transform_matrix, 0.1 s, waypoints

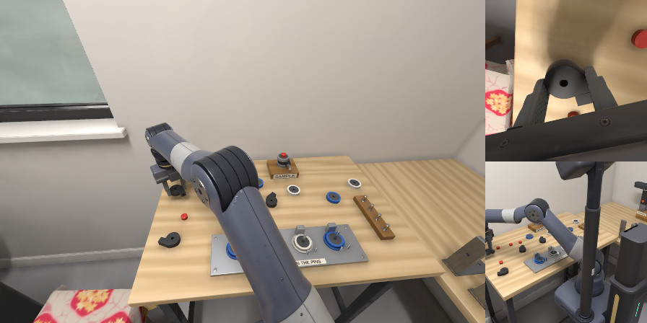R 556 345 52, 0 0 -100, 49 -87 0, 46. Base. Camera 28 147 583, 78 -7 -62, -9 -100 0
matrix: 0.872 0.490 -0.001 0.556 0.490 -0.872 -0.003 0.345 -0.002 0.002 -1.000 0.052; gripper: 0.046
base: 0.000 0.000 0.000

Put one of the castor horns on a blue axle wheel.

matrix: 0.922 0.386 0.000 0.506 0.386 -0.922 -0.003 0.300 -0.002 0.003 -1.000 0.090; gripper: 0.036
base: 0.001 0.000 0.000
